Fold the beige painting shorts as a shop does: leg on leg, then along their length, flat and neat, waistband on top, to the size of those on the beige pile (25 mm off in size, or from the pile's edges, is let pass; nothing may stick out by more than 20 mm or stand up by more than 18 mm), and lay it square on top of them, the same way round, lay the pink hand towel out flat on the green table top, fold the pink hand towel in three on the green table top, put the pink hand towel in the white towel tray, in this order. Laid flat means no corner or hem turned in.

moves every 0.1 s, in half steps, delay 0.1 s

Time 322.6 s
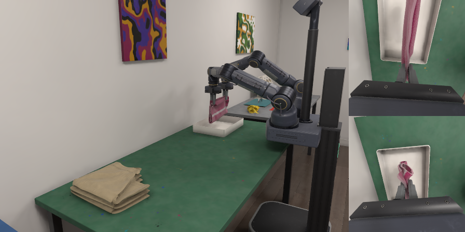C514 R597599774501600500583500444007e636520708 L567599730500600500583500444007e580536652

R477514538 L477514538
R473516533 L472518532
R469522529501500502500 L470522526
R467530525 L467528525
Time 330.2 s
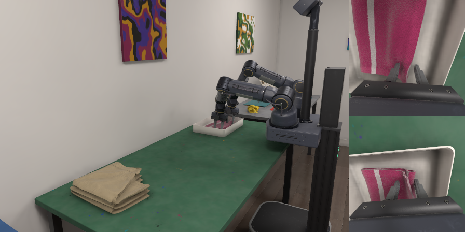C514 R608648772493600504583508444040e628535715 L577648728494600504582508444040e576555655

R509498492499500498505 L510498493498500496506
R510498493497500499500 L510498493
R509498492497500499505 L509498492497500499505
R510498493498500496500 L509498492497500497500
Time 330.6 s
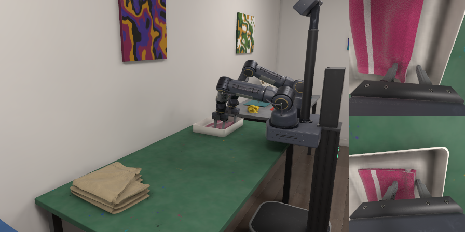C514 R609648771495600503583506444051e628535715 L579648727495600504583506444051e575554654

R508496494 L510498493
R507498495 L507500495
hold
hold
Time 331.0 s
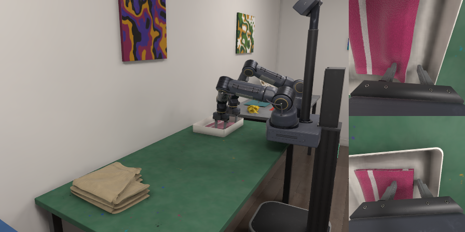C514 R611648770497600503583504444056e628534714 L581648726497600502583504444056e575554654

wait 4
L501498497
hold
hold
hold
R502492499 L502492499
R501482497 L502484499
R501474497 L502476499
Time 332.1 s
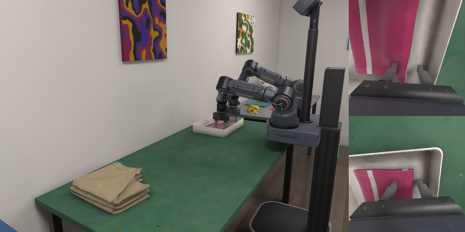C514 R611647770497600503583504444056e628534714 L581647725497600502583504444056e575554654

R502466499497500499500 L502468499
R502458499 L502458499499500498500
R501454497 L502454499
R503454497 L504452498
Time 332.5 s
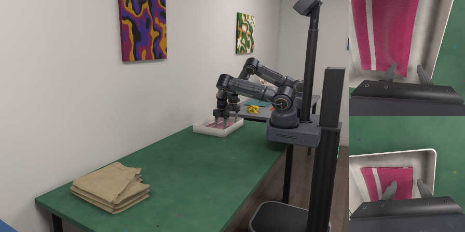C514 R611640770497600501583503444056e630530712 L581641725497600502583503444056e575550653

R503454497 L506452498
R505452496 L506452498
R507454495 L507456495
R507458495 L507458495
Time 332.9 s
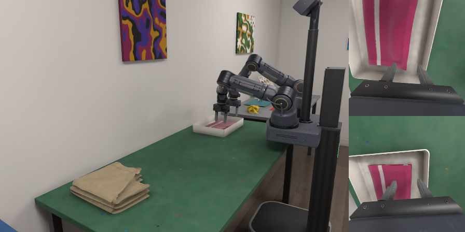C514 R612630769497600501583503444056e633524709 L582631725498600502583503444056e576544651

R508466494 L507464495
R507472497 L506470498
R506482498 L505482496
R502488499 L503490497
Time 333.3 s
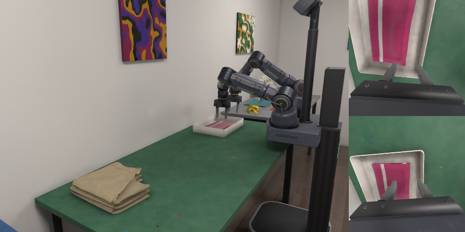C514 R613623769497600501583503444056e636520706 L583623725498600502583503444056e577540649

hold
hold
hold
hold
R507500491 L501500493504500498500
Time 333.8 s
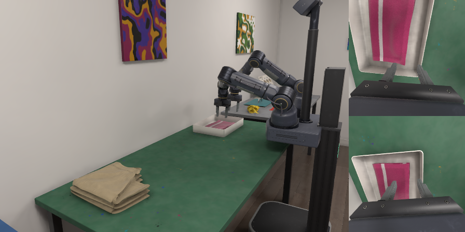C514 R613621769497600501583503444056e636519706 L583622724498600502583503444056e577539649

R513500484 L500500485507500497500
R518500475503500501500 L498500475513500494500
R522500471503500503500 L496500469517498493500
R525502463503500503500 L495502463519498489500
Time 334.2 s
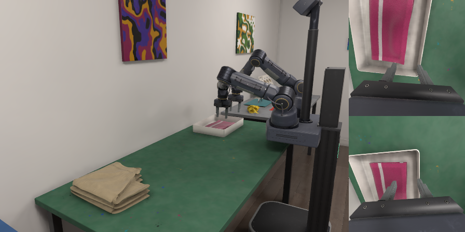C514 R615622766497600502583504444056e637517704 L583622722500600507583504444056e575539643

R527504460502500504500 L494504461521500489500
R528506460502500504500 L493506457523500488500
R527506462504500505500 L494506457523500488500
R525506461504500505500 L494506457523498488500
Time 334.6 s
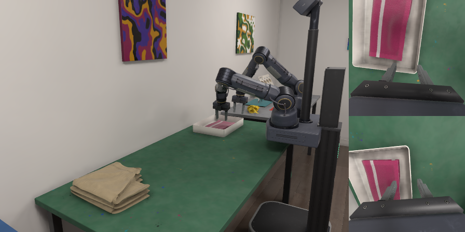C514 R621623757493600504583508444056e641513699 L581623712509596525584506446056e570539627

R523508462503500503500 L495506459524498490500
R522512465504500505500 L493508459523500488500
R520514465503500507500 L494510461523500488500
R518516466503500507500 L494512461523498488500
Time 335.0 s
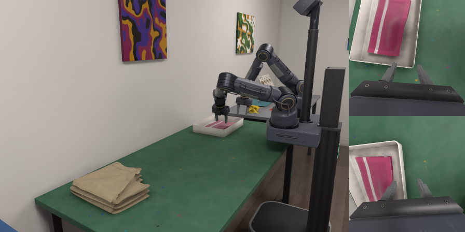C514 R626625749490599508582513444056e645509694 L579625703517589542585509448056e568544607

R516518467505500507500 L496512460522498486500
R518520466506500508500 L495514459522498486500
R516522467506500508500 L494514461521498489500
R514522472505500507500 L496514465519498489500
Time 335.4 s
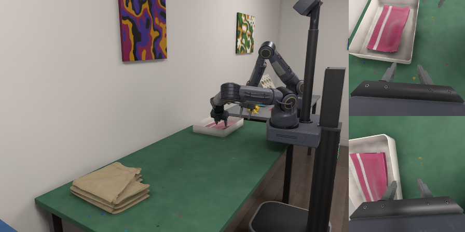C514 R629630741484598511581520445056e649505696 L577628694524579556586509451056e569555589

R511520476502500506500 L496512471518498490500
R510516483502500504500 L497510477514498492500
R509510490 L498506486509500496500
R504504494501500502500e494504502 L499502494506500498500
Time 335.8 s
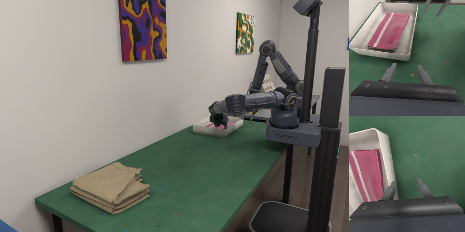C514 R631634737481597513580523445056e653502707 L576631688528570566588510453056e574567576

Re496502500
R503500501
hold
hold
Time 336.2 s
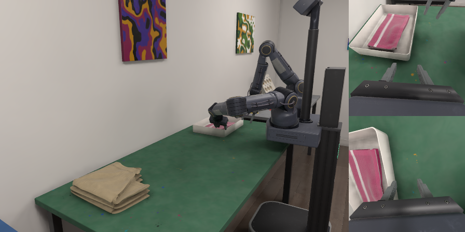C514 R631634736480597514580524446056e652502707 L576631688528569567588510453056e575570574

hold
hold
R504502500 L504498500
hold
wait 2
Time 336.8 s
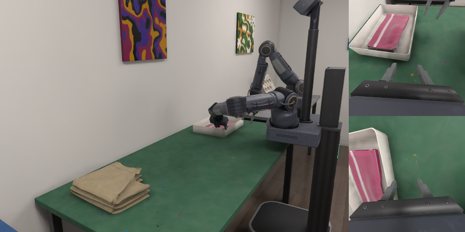C514 R631634736480597514580524445056e651503706 L576631688528569567588510453056e575570574

L504496505499504503500
L504492509498510505500
L504488514497514508500
L505486517496520511500
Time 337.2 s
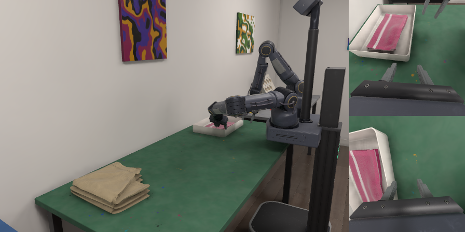C514 R631634736480597514580524446056e651503706 L577630689530570565585511449056e574569576

L506484519495524513500
L505484522494526516500
L506484524494528516500
L507486525494528516503
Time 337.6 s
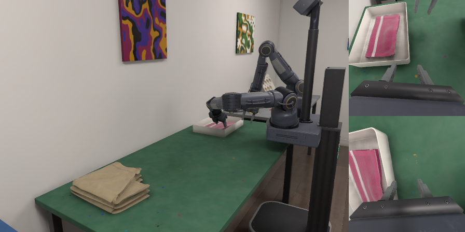C514 R631634736480597514580524446056e651503706 L577627693533576556573517434056e570566584

L507488525496526515500
L507490525496528515500
L507492525494528516500
L505492526494526516500
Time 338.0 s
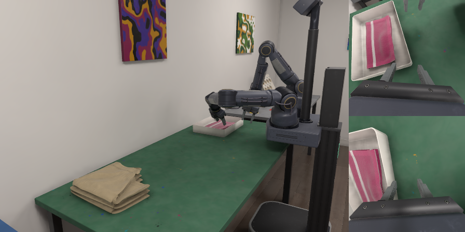C514 R631634736480597514580524446056e652503706 L578625699535582546555521419059e567563594

L505492526494528518500
L507494525494528518500
L507496525494528516500
L505496526496528515500
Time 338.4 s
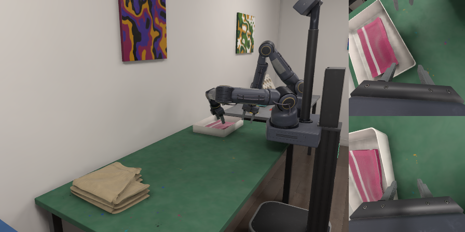C514 R631634736480597514580524446056e652503706 L579624705533588535534523409059e565560606

L505498526496528515500
L505498526494526516500
L504500531494528516500
L504502531494528516500
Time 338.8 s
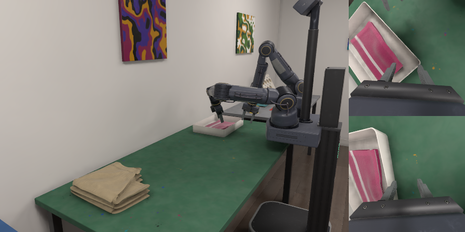C514 R631634736480597514580524445056e652503706 L579623711529593524512521403059e565558617

L505504533494528516500
L504504535496528517500
L504506535496528517500
L503510533494526516500
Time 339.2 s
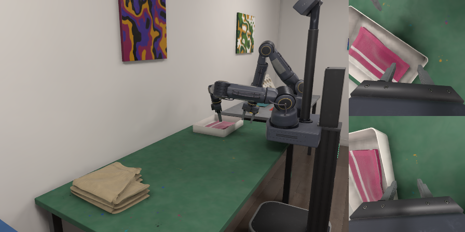C514 R631634737480597514580524445056e652503706 L580625718522596515488518402059e566557630

L503512533494526516500
L503514532494528516500
R502500499 L503516527496528515500
L504518524496526517500
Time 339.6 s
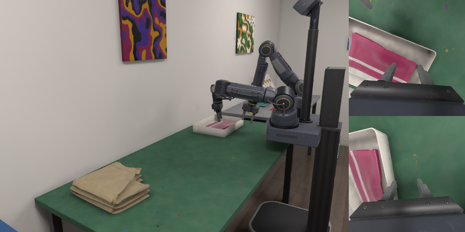C514 R631634737480597514580524445056e652503706 L580628725513599506466510406059e570557643

L504522520496526515500
L504526515495524513500
L502536510497518512500
L503546507499514509500
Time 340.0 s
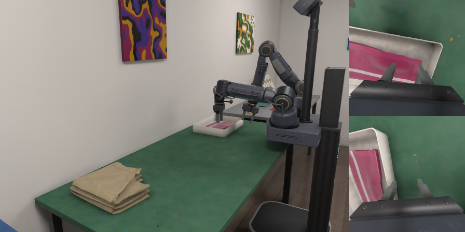C514 R631634737480597514580524445056e651503706 L580633730503600501449503414059e573558652

L502540504500508504500
L503530501499506503500
L503514501
hold
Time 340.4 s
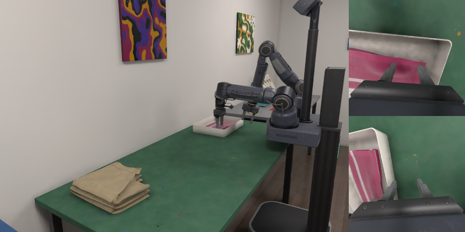C514 R631634737480597514580524445056e651503706 L581642731500600500443500418059e574562655

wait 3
L501498497
L500498496
hold
hold
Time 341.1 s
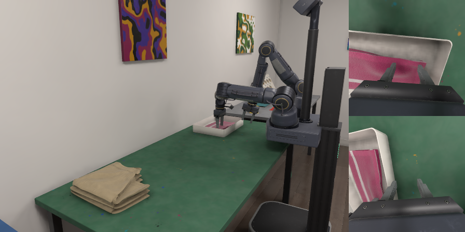C514 R631634737480597514580524445056e651503706 L580642730500600500444500417059e574562655

hold
L502500499
L500504500
L500506500
L502508499
L502510499
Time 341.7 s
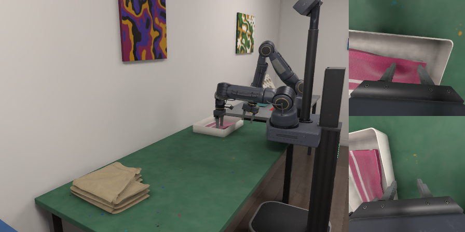C514 R631634737480597514580524445056e651503706 L580643730500600500444500417059e574563655

L501510497
L501510497
L502512499
L501512502
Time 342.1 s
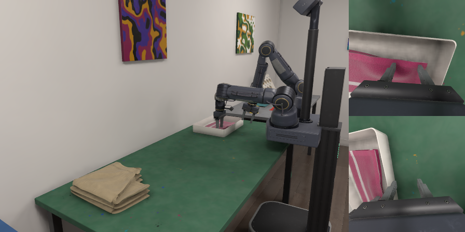C514 R631634737480597514580524445056e651503706 L580645730500600500444500417059e574564655

L500508500
L502506499
L502504499
hold
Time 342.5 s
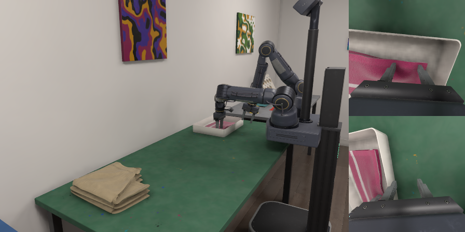C514 R631634737480597514580524445056e651503706 L580647730500600500444500417059e574566655

hold
hold
L501500497
L501502497
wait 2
L502502499
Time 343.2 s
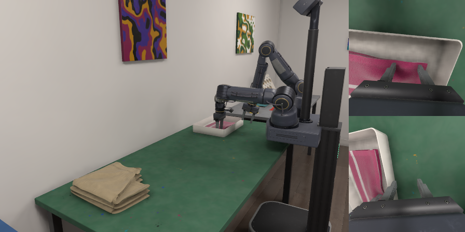C514 R631634737480597514580524445056e651503706 L580648730500600500444500417059e574566655

hold
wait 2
L502502499
hold
hold
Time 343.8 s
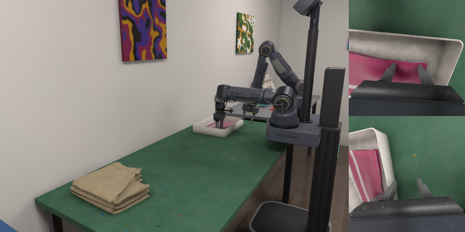C514 R631634737480597514580524445056e651503706 L580648730500600500444500417059e574566656

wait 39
L504502498
L505502496
L507500495
L507500495
L507502495
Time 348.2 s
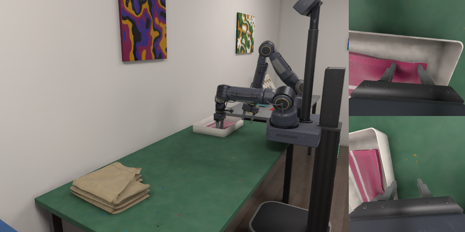C514 R631634737480597514580524445056e651503706 L581648730500600500444500417059e574566655

L508502494
L508500494
L508500494
L508502494
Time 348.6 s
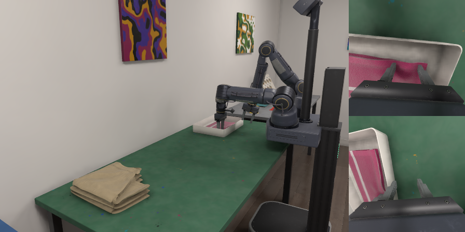C514 R631634737480597514580524445056e651503706 L582648729500600500444500417059e574566655

L508502494
L508500494
L508500494
L508502494
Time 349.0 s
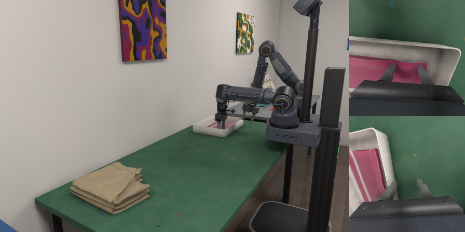C514 R631634737480597514580524445056e651503706 L583649728500600500444500417059e574565654

L508502494
hold
L505500496
hold
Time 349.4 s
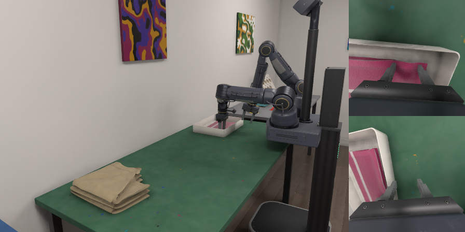C514 R631634737480597514580524445056e651503706 L585649728500600500444500417059e574565654

hold
hold
L501496497
L503492497498498501497
L504484498
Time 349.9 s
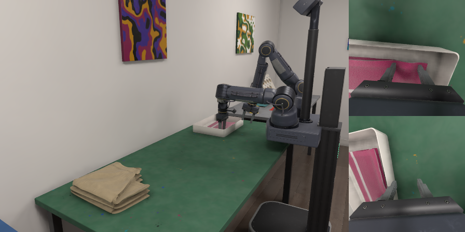C514 R631634737480597514580524445056e651503706 L585648727500600500444500417059e574565654

L502478499500500500494
L501474497
L499474494500500500497
L497472488
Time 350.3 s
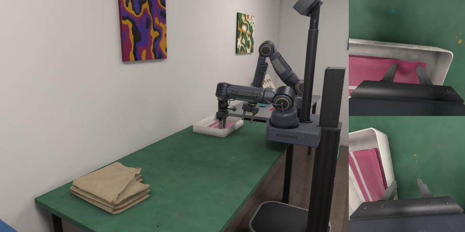C514 R631634737480597514580524445056e651503706 L585644727500600500444499417053e574562653

L491474484500500500496
L488482477
L487490475500500500497
L488494477
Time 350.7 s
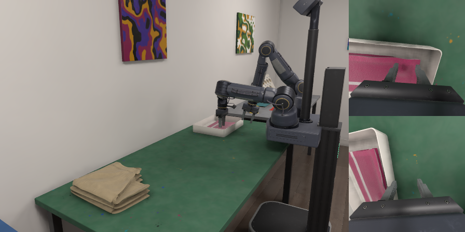C514 R631634737480597514580524445056e651503706 L583639724500600499444499417046e572559650

L491498480
L493500483
L495502489
L498500494
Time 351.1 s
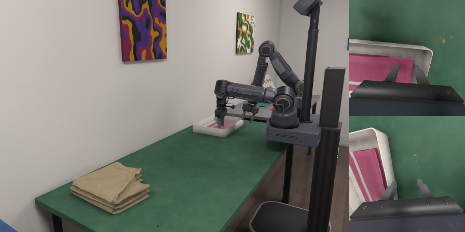C514 R631634737480597514580524445056e651503706 L581639720500600500444499417043e570558645

L501500497
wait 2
L502498499500500500497
L499500498502500499497
L499502498503500497500
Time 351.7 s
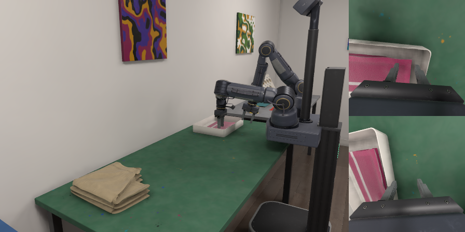C514 R631634737480597514580524445056e651503706 L580639719500600499444499417043e570558645

L498506496505500496500
L498508496507500497496
L497508497507500497500
L499508498505500496500
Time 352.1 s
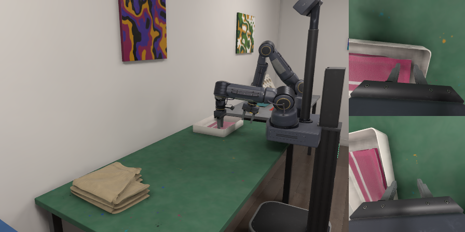C514 R631634737480597514580524445056e651503706 L580641718502600502444503417036e569559642

L499510498505500496500
L499508498506500498500
L499508498506500498500
L501510497
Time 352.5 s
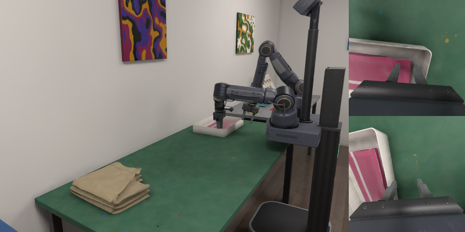C514 R631634737480597514580524445056e651503706 L579643718505600507444509417036e568561640

L501510497502500499500
L502510499502500499500
L500510500
L499510498501500497500
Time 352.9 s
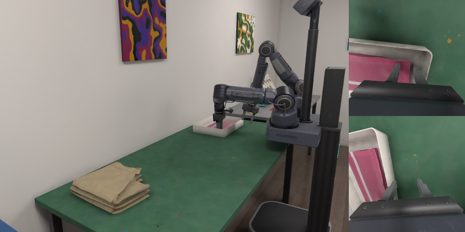C514 R631634737480597514580524445056e651503706 L579645718506599509445511417036e568563638

L501510497503500497500
L502510499
L502510499502500499497
L500508500
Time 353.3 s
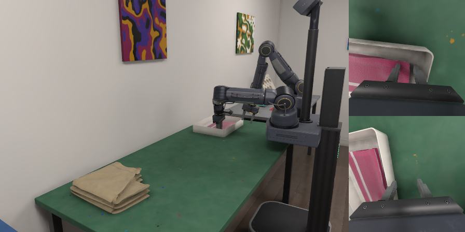C514 R631634737480597514580524445056e651503706 L579648718508599511445513418036e567565638

L501506497502500499497
L502504499
hold
hold
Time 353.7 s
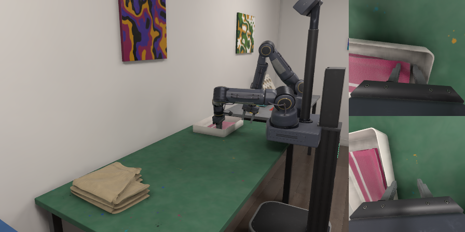C514 R631634737480597514580524445056e651503706 L578649718508599512445515418033e567566637

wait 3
L502502499500500500496
hold
L504502500504500498500
L505502502508500494500
L505502502512500493497
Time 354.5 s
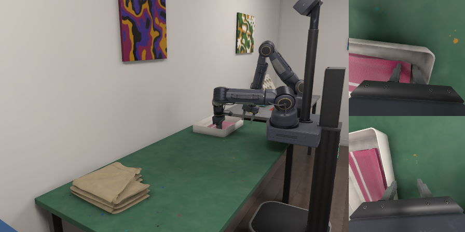C514 R631634737480597514580524445056e651503706 L579649718510599514445517418029e567567636

L506502504513500490500
L506502504511502491497
L504500505512500493500
L504500505507500495497
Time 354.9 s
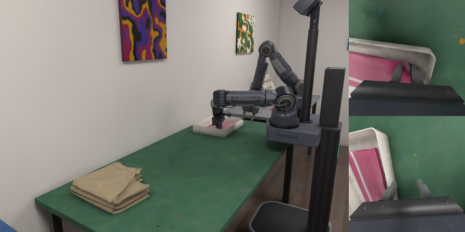C514 R631634737480597514580524445056e651503706 L579650719516596523446528421024e566570631

L506498504e500514500
L507498506500500500497
hold
L503500503500500500497
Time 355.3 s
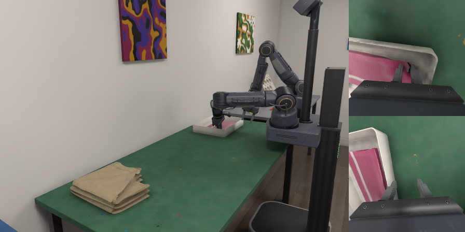C514 R631634737480597514580524445056e652503707 L580649720518595525447531421019e565572630

hold
L503500501500500500497
hold
L502500499501500502497
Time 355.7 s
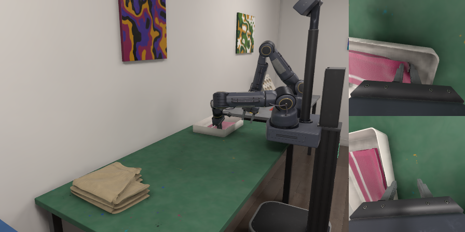C514 R631634737480597514580524445056e652503707 L580649721518595525447531421016e565572630

hold
L502502499498500501497
hold
L502502499498500501497
